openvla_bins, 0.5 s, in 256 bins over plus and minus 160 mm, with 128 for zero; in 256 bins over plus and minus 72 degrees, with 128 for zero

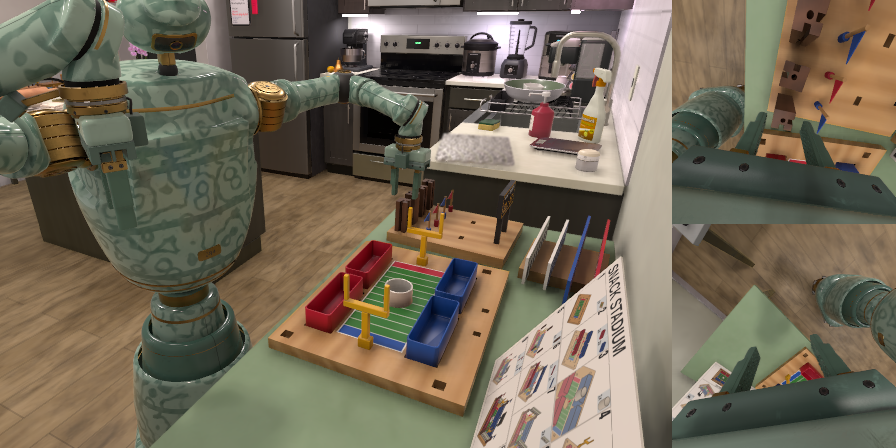R -271 -20 579, 1 91 41, -53 -34 78, 71. L 183 -85 1225, 0 91 41, 86 21 -47, 48. Base. Camera 566, 0 -91 -41

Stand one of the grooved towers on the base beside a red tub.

128 128 128 128 128 128 164 127 152 136 129 128 127 111 128 128 128
